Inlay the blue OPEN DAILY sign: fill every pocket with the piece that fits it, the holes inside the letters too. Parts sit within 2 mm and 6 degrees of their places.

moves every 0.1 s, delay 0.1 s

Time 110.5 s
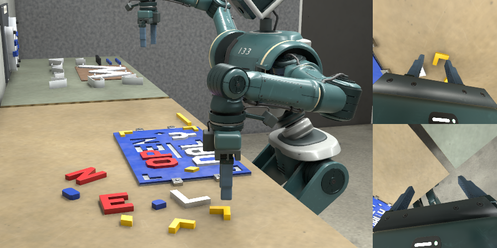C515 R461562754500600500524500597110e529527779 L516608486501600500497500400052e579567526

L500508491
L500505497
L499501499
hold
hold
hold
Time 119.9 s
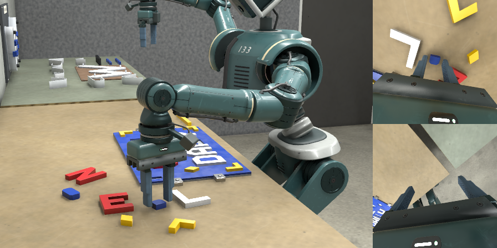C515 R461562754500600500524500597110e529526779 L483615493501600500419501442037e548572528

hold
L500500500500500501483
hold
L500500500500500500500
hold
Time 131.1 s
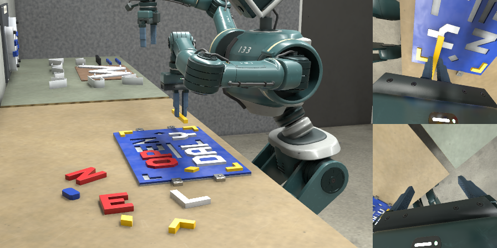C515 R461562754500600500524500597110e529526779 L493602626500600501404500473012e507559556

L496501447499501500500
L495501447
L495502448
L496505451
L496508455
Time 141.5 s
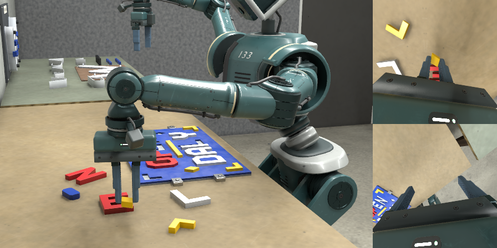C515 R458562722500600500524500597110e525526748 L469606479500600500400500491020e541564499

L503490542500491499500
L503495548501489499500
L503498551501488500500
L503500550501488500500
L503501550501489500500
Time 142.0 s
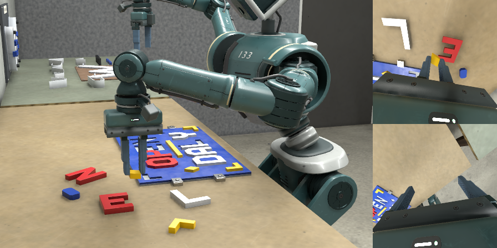C515 R458562722500600500524500597110e525526748 L471602505500600499404500472020e544564498

L503501551500489500500
L503500551500489500500
L503500550501488500500e487498505
L503500550501488500500e483497507
L503500550501489500500e480498509
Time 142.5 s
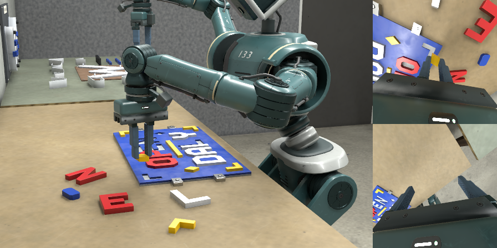C515 R458562722500600500524500597110e525526748 L472602533500600500413500451020e539564499

L502501550500489500500e477499511
L502500550500488500500e474497514
L503500551501488500500
L503500550501489500500
L503500550500489500500
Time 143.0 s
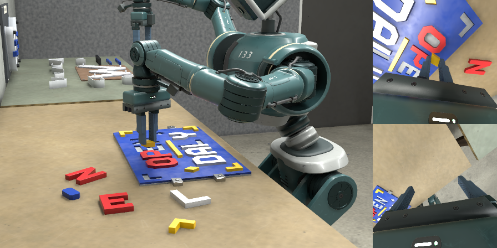C515 R458562722500600500524500597110e525526748 L473602561500600500425500434020e525563506

L503500550500488500500
L503500550501488500500
L503500550501489500500
L503500550500489500500
L503500550500488500500
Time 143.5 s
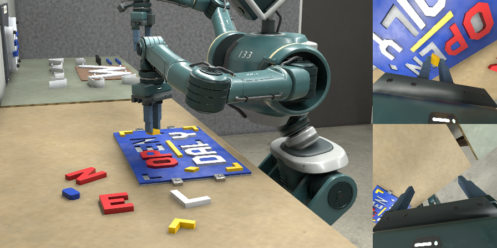C515 R458562722500600500524499597110e525526748 L475602589500600500441500419020e508562520

L503501550500488500500
L502503549501489500500
L502505547501490500500
L503507543500490501500
L502509534500492501500
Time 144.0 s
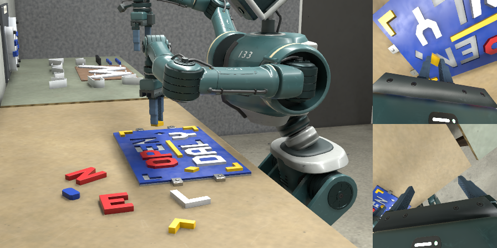C515 R458562722500600501524499597110e525526748 L476604616501600500459500409020e495560542

L501511525501494500500
L501510515
L501507508500499500500
L500504503500499500500
hold
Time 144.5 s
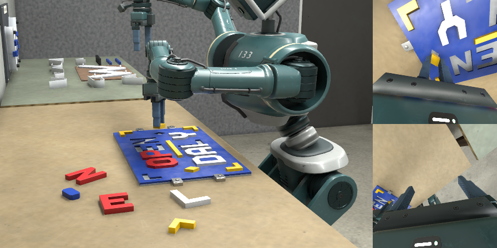C515 R458562722500600500524500597110e525526748 L477609626500600500467500406020e491561552

hold
L500500500
L500501500
L500504500
L501507500
L501507500
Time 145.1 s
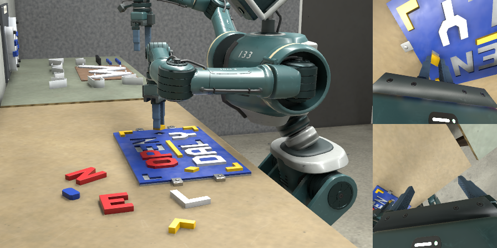C515 R458562722500600500524500597110e525526748 L477610626500600500467500406020e491562553

L500506500
L500506500
L500505499
L500504499
L500503500
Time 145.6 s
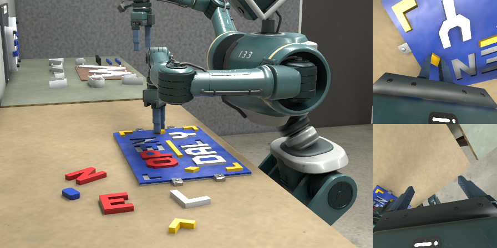C515 R458562722500600500524500597110e525526748 L477613626500600500467500406020e491564552

L500502500
hold
hold
L500501500500500500510
L500501500500500500507
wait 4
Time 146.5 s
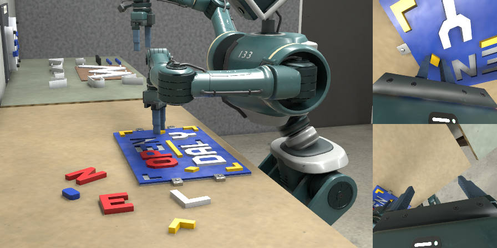C515 R458562722500600500524500597110e525526748 L477614626500600500467500406027e491564552

L500496500
L500491500
L499486496
L496483489499501500500
L492483479500503500509
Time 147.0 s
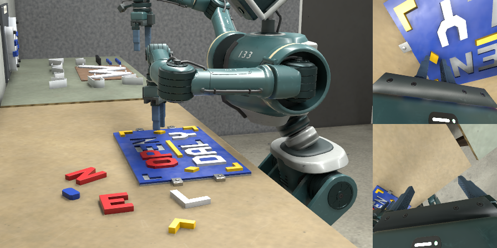C515 R458562722500600500524500597110e525526748 L477610625500600500467500406027e491563552

L489487470500504500500
L486491460500505500500
L483494454500506500500
L482497451500507500500
L482500450500507500500
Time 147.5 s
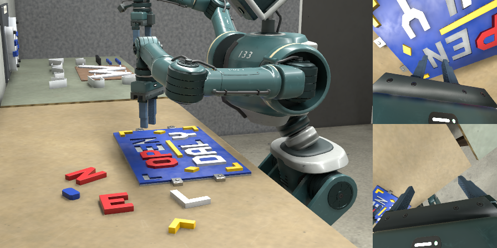C515 R458562722500600500524500597110e525526748 L469604604500600500458500409036e497560537

L482500449499506500500
L482500450499506500500
L482500451500507500500
L482500450500507500500
L482500450500507500500
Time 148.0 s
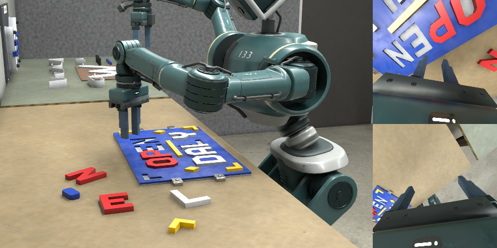C515 R458562722500600500524500597110e525526748 L460604576500600500447500415036e507562521

L482500450500507500500
L482500450499506500500
L482500450499506500500
L482499451500507500500
L482499450500507500500
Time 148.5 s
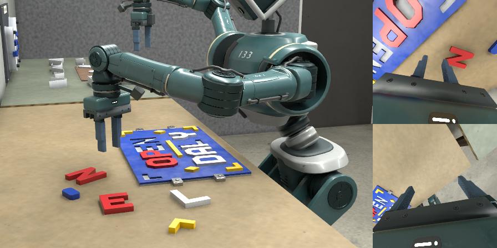C515 R458562722500600500524500597110e525526748 L450604548501600500437501423036e515562514

L482500450500507501500
L482502450499507501500
L482504452499506500500
L483506456500506500500
L486508462499506501500
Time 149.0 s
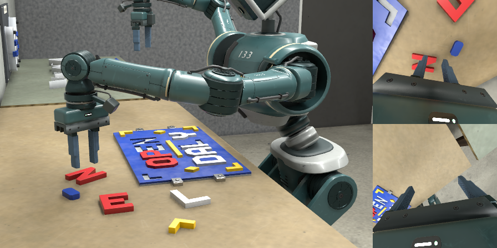C515 R458562722500600500524500597110e525526748 L440605521501600500428501431036e515562514

L489510471499504501500
L491511481500503500500
L494510489
L498506495
L500502498
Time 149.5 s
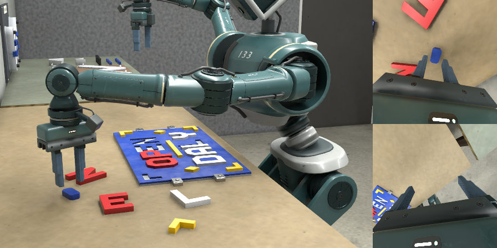C515 R458562722500600500524500597110e525526748 L436610508501600500423501436036e510562519

hold
hold
L500505500
L500509500499500500500
L500510500
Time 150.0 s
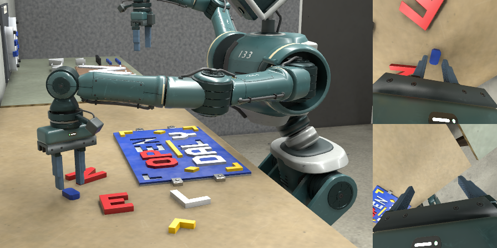C515 R458562722500600500524500597110e525526748 L436612508501600500423501436036e510563519

L500508499
L500506499
L500503500
hold
hold
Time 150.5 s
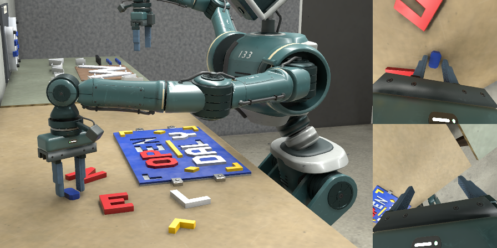C515 R458562722500600500524500597110e525526748 L436615508501600499423500436036e510565518

L500500500500500500483
hold
hold
hold
hold
hold
L500500500500500500494
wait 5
L501500500
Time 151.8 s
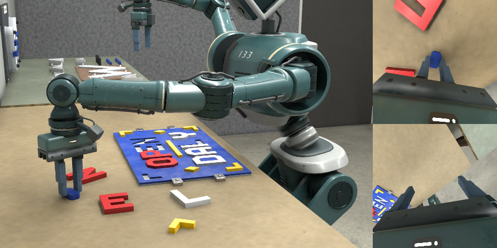C515 R458562722500600500524500597110e525526748 L436615508501600499423500436024e510565518

hold
hold
hold
L500495500
L501489501
L506480505500496501500
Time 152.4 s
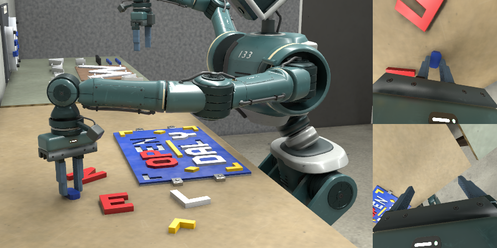C515 R458562722500600500524500597110e525526748 L436615508501600499423500436024e510565518

L512476511500492500500
L519478519501486500500
L526484526501481500500
L533490531500478499500
L536495536500475499500e523499483
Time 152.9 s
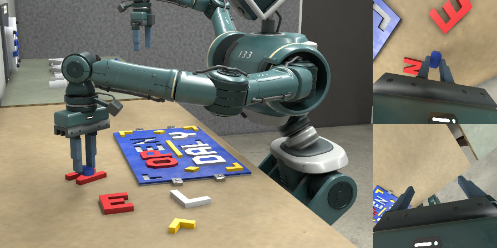C515 R458562722500600500524500597110e525526748 L444604516500600499438499421024e519561511

L537499537500473499500e523500485
L538500537501473500500e519502488
L538502538501473500500e517503490
L537503537501473499500e513500493
L535506535501475499500e508501496
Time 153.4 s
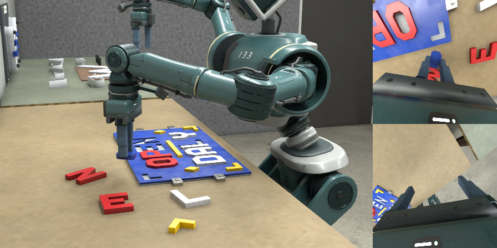C515 R458562722500600500524500597110e525526748 L465603536500600499483499401024e530562503

L532508532501477499500
L526511526501481500500
L518512519500486500500
L511510512500491499500
L506508507500496499500
